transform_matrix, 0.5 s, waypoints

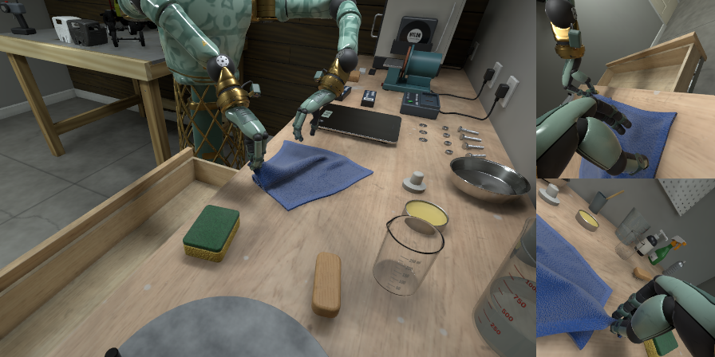R 558 0 941, 14 3 -99, 97 21 14, 0, tips 12 29 104, 18 41 105, 3 39 105. L 433 177 927, 4 -5 -100, -36 93 -7, 41, tips 13 -13 105, 17 -66 106, 3 -66 106. Camera 1024 -159 1245, -76 31 -57, 35 94 4
right matrix: -0.216 0.967 0.136 0.558 0.976 0.214 0.034 0.000 0.004 0.140 -0.990 0.941; gripper: 0.000; thumb: 0.012 0.029 0.104; index: 0.018 0.041 0.105; middle: 0.003 0.039 0.105
left matrix: -0.933 -0.356 0.045 0.433 -0.358 0.932 -0.053 0.177 -0.023 -0.065 -0.998 0.927; gripper: 0.041; thumb: 0.013 -0.013 0.105; index: 0.017 -0.066 0.106; middle: 0.003 -0.066 0.106

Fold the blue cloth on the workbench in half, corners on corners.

right matrix: -0.217 0.967 0.135 0.559 0.976 0.214 0.034 0.000 0.004 0.139 -0.990 0.941; thumb: 0.017 0.062 0.087; index: 0.014 0.018 0.092; middle: 0.004 0.028 0.099
left matrix: -0.946 -0.323 0.023 0.406 -0.324 0.944 -0.068 0.158 0.000 -0.072 -0.997 0.926; gripper: 0.042; middle: 0.003 -0.067 0.105
